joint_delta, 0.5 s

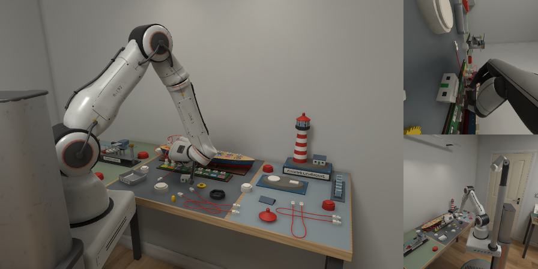R joints 44 39 120 -61 -77 -11, 603 -202 40, 78 -11 -61, 30 93 22, 0, tips 24 53 154, 26 80 157, 9 64 89, -15 62 79, -32 60 72. Torso joints 554. Base. Camera -574 -410 534, 95 11 -29, 11 -99 -2

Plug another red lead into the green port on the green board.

R486515468502510514500t502512495i502488494m500500500r501501499l501501500 B500500500
